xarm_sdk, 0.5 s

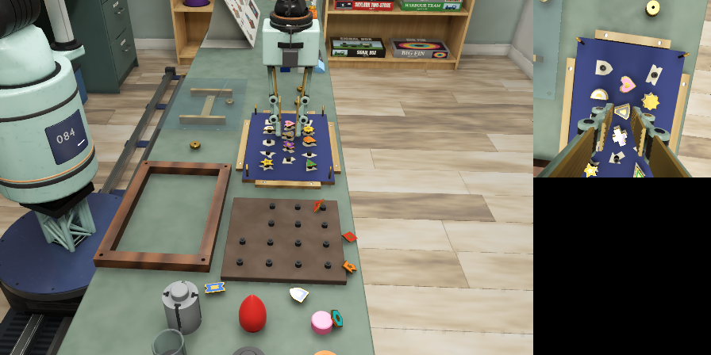R 736 135 48, 0 0 -100, 93 37 0, 34. Base. Camera 1082 -745 589, -33 73 -60, 91 42 0
arm.set_servo_cartesian([736.2, 134.8, 48.2, 179.8, 0.1, 111.7])
arm.set_gripper_position(164)
base.move(0.0, 0.0, 0.0)

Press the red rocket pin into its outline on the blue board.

arm.set_servo_cartesian([784.3, 66.0, 83.1, 179.6, 0.3, 136.7])
arm.set_gripper_position(217)
base.move(0.1, -0.1, 0.0)
